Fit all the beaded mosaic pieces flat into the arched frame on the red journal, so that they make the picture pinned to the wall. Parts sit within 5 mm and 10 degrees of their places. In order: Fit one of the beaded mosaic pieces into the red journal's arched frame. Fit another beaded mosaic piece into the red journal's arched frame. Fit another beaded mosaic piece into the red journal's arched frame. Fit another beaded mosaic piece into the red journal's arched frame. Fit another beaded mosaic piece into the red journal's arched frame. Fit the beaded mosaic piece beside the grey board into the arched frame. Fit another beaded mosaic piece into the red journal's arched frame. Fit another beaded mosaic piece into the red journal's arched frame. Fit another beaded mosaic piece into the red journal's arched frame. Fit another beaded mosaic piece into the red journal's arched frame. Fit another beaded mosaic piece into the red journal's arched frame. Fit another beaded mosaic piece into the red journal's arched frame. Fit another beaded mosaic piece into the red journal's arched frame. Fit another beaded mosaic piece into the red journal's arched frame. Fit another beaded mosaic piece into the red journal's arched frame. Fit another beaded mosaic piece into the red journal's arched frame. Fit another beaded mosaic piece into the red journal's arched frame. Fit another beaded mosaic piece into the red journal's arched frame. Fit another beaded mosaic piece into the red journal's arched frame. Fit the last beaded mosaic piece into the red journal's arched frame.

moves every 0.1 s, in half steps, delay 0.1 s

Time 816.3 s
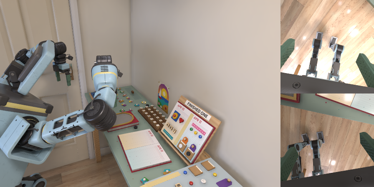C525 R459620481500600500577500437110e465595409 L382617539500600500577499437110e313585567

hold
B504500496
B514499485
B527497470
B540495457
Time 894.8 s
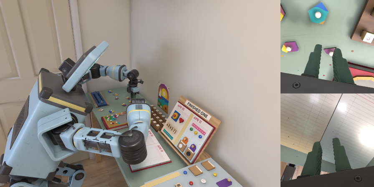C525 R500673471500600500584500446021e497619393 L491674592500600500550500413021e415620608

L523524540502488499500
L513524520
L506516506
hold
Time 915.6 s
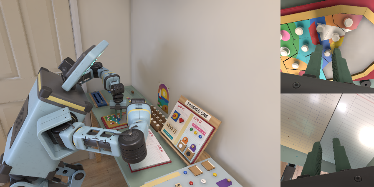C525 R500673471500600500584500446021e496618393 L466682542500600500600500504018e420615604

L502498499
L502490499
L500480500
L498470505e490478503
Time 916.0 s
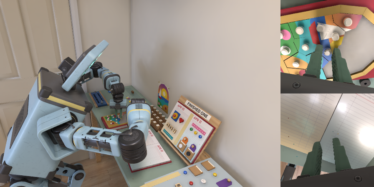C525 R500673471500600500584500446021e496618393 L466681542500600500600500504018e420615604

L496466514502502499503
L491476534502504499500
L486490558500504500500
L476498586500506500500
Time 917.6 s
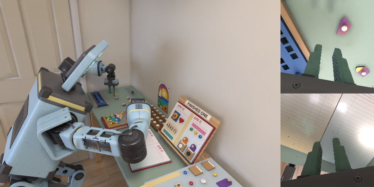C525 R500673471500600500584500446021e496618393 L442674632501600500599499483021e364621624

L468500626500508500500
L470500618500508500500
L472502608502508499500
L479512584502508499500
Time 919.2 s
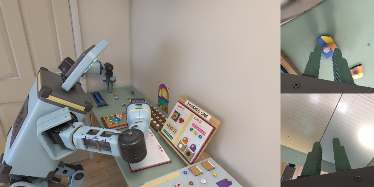C525 R500673471500600500584500446021e496618393 L433685667501600501597499475021e367625625

L500514500
L500504500
hold
L500500500500500500487
hold
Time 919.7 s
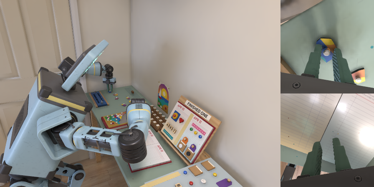C525 R500673471500600500584500446021e496618393 L433688667501600501597499475021e367626625

hold
hold
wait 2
L500490500
L500478500
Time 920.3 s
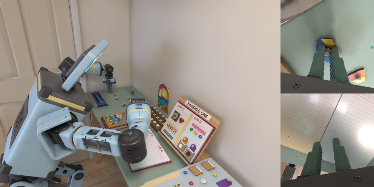C525 R500673471500600500584500446021e496618393 L433688667501600501597499475011e367626625

L502458495
L502444487
L507446471500502500500
L515456451
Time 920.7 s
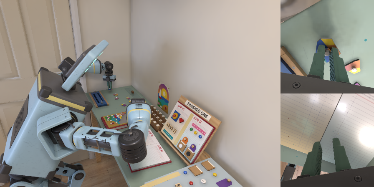C525 R500673471500600500584500446021e496618393 L433679666501600501597499475011e366624625

L521472425499504503500
L529488405499504503500
L533498392500504500500e496490497
L533500385499504498500
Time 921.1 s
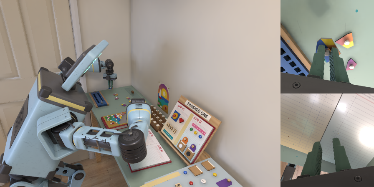C525 R500673471500600500584500446021e496618393 L438673650500600501596500472011e364622624

L533500385498504501500
L535500384498504501500
L535502384500506500500
L533500385499506498500e541486496
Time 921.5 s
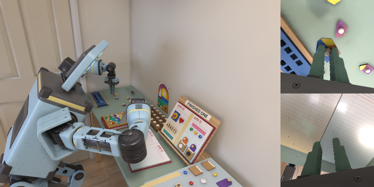C525 R500673471500600500584500446021e496618393 L445673625500600501595500469011e367620624

L535500384497504499500e549482494
L535500384498504501500e563486491
L535500384498504501500e572486486
L535500384499504498500e574480481
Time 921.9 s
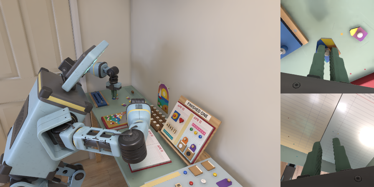C525 R500673471500600500584500446021e496618393 L453673599500600501594500466011e379617623

L533500385499506498500
L533500385
L535500384498504501500
L536500385498504501500e592484451
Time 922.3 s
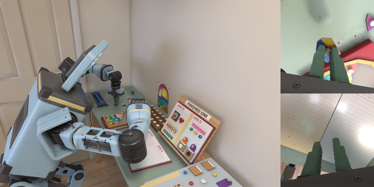C525 R500673471500600500584500446021e496618393 L461673570500600500593500462011e402613615

L536500385500504500500e590480443
L533498387499506498500
L529498398
L526502413498504501500
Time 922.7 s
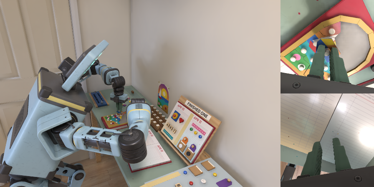C525 R500673471500600500584500446021e496618393 L468673547500600500591500459011e416610605

L521510437
L512518459499502498500
L506520481
L502520495
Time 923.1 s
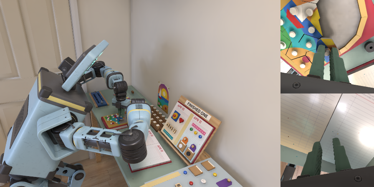C525 R500673471500600500584500446021e496618393 L472676532500600500590500457011e428612595

hold
L500504500
L500500500
hold
hold
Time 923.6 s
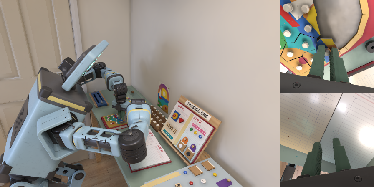C525 R500673471500600500584500446021e496618393 L472678532501600500590499457011e428613595

L500508500
L500514500
L500514500
L500510500e501494497
L500508500e501494497
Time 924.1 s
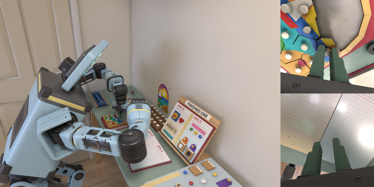C525 R500673471500600500584500446021e496618393 L472680532501600500590499457011e428614595

L500508500e502506499
L499510498e504510498
L498504496
L498502496
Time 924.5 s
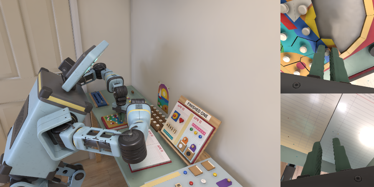C525 R500673471500600500584500446021e496618393 L472682531500600500590500457011e429615595

hold
hold
L500500500501500502507
hold
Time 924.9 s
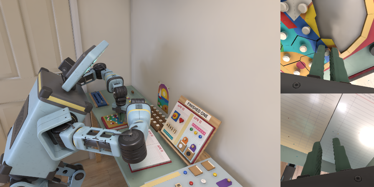C525 R500673471500600500584500446021e496618393 L472682531500600500590500457011e429615594

hold
hold
hold
L500490500
L501480502
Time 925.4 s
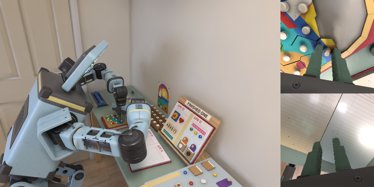C525 R500673471500600500584500446021e496618393 L472682531500600500590500457018e429615594

L503470505
L504466512500502500503
L508476532500506500500
L511492555500512500500
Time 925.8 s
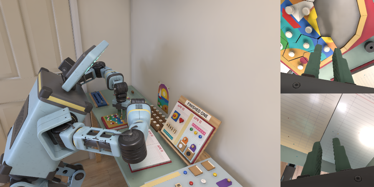C525 R500673471500600500584500446021e496618393 L473675534500600500589500455021e427612596

L518498581500516500500
L523500599500518500500e460506540
L527500610500520500500e457504539
L527500615500520500500
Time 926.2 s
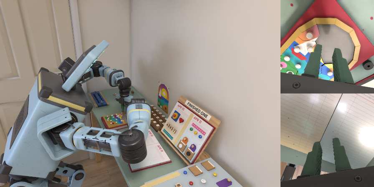C525 R500673471500600500584500446021e496618393 L477675552500600500584500445021e421613603

L525502611500520500500
L524504600502520499500
L519512578502516499500
L512522557501512502500
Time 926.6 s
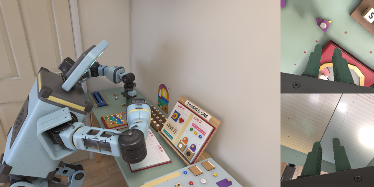C525 R500673471500600500584500446021e496618393 L483676577500600500574500433021e413617610

L508524532500508500500
L505520513
L502510504502500499500
L501502502
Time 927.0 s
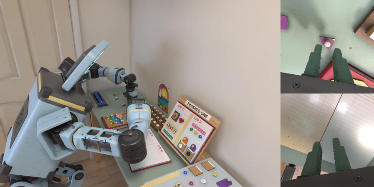C525 R500673471500600500584500446021e496618393 L484680582500600500571500430021e412619610

L500500500
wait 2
L500508500
L502516499
L500524500
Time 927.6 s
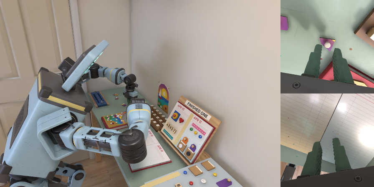C525 R500673471500600500584500446021e496618393 L484681582500600500572500430021e412620610

L500528500
L500526500
L502522499
hold
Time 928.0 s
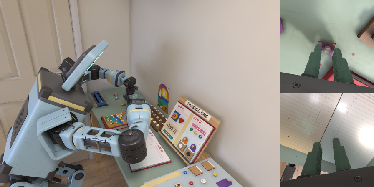C525 R500673471500600500584500446021e496618393 L485686582500600500572500430021e413622610

L499504498
hold
L500500500500500500487
hold
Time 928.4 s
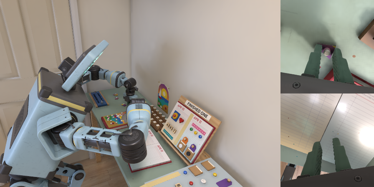C525 R500673471500600500584500446021e496618393 L485688581500600500572500430020e413623610

hold
hold
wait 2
L500492500
L500478500e494482501
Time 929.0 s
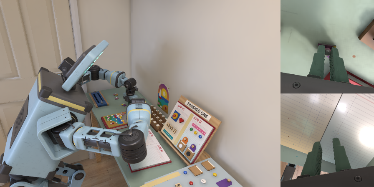C525 R500673471500600500584500446021e496618393 L485688581500600500572500430010e413623610

L500458500500496500500
L499444498500490500500
L500446491500476500500
L500456484500460500500
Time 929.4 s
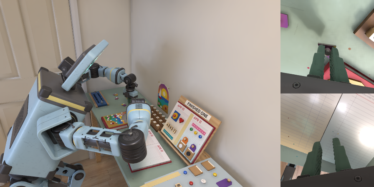C525 R500673471500600500584500446021e496618393 L484678581500600500576500435010e412619610

L501472477500440500500
L503488471500426500500e510486490
L503498467498422501500e512488489
Re500504500 L502500465498418501500e510490490
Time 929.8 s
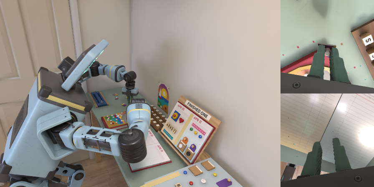C525 R500673471500600500584500446021e496617393 L485673575500600500599500484010e415614608

L502502465500418500500e513486486
L502500465500418500500
L503496467500418500500
L502500465500418500500
